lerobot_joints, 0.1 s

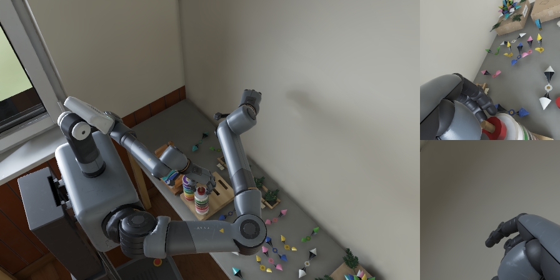R joints 77 49 -63 109 50 -45 46, 630 79 517, 33 30 -90, 65 62 44, 48, tips 17 2 124, 27 90 125, 6 44 75, -13 40 66. L joints 17 45 -62 134 10 -70 45, 393 22 202, 0 0 -100, -83 56 0, 39, tips 16 -19 124, 26 -74 125, 6 -74 125, -15 -74 121. Torso joints 795. Camera 68 -662 1479, 29 55 -78, 88 -48 -1
{"right_j1.pos": 76.9, "right_j2.pos": 49.3, "right_j3.pos": -62.5, "right_j4.pos": 108.6, "right_j5.pos": 49.5, "right_j6.pos": -44.5, "right_j7.pos": 45.9, "right_grip.pos": 50, "right_thumb_x.pos": 16.5, "right_thumb_y.pos": 2.4, "right_thumb_z.pos": 123.6, "right_index_x.pos": 27.5, "right_index_y.pos": 89.8, "right_index_z.pos": 125.3, "right_middle_x.pos": 5.6, "right_middle_y.pos": 44.0, "right_middle_z.pos": 74.7, "right_ring_x.pos": -13.1, "right_ring_y.pos": 40.5, "right_ring_z.pos": 66.4, "left_j1.pos": 16.9, "left_j2.pos": 45.2, "left_j3.pos": -61.7, "left_j4.pos": 134.3, "left_j5.pos": 9.7, "left_j6.pos": -70.3, "left_j7.pos": 45.2, "left_grip.pos": 41, "left_thumb_x.pos": 16.4, "left_thumb_y.pos": -19.0, "left_thumb_z.pos": 123.8, "left_index_x.pos": 26.0, "left_index_y.pos": -74.4, "left_index_z.pos": 125.0, "left_middle_x.pos": 5.6, "left_middle_y.pos": -74.5, "left_middle_z.pos": 124.9, "left_ring_x.pos": -15.0, "left_ring_y.pos": -74.4, "left_ring_z.pos": 121.3, "t1.pos": 794.8}

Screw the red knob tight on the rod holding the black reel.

{"right_j1.pos": 76.9, "right_j2.pos": 49.1, "right_j3.pos": -62.6, "right_j4.pos": 108.4, "right_j5.pos": 49.4, "right_j6.pos": -44.6, "right_j7.pos": 46.0, "right_grip.pos": 50, "right_thumb_x.pos": 16.6, "right_thumb_y.pos": 2.5, "right_thumb_z.pos": 123.6, "right_index_x.pos": 27.7, "right_index_y.pos": 90.5, "right_index_z.pos": 125.2, "right_middle_x.pos": 5.6, "right_middle_y.pos": 44.0, "right_middle_z.pos": 74.8, "right_ring_x.pos": -13.3, "right_ring_y.pos": 40.4, "right_ring_z.pos": 66.5, "left_j1.pos": 13.4, "left_j2.pos": 37.8, "left_j3.pos": -62.7, "left_j4.pos": 132.1, "left_j5.pos": -2.8, "left_j6.pos": -81.1, "left_j7.pos": 58.1, "left_grip.pos": 38, "left_thumb_x.pos": 16.4, "left_thumb_y.pos": -21.0, "left_thumb_z.pos": 123.8, "left_index_x.pos": 26.0, "left_index_y.pos": -71.4, "left_index_z.pos": 125.0, "left_middle_x.pos": 5.6, "left_middle_y.pos": -72.5, "left_middle_z.pos": 124.9, "left_ring_x.pos": -15.0, "left_ring_y.pos": -72.4, "left_ring_z.pos": 121.3, "t1.pos": 794.9}
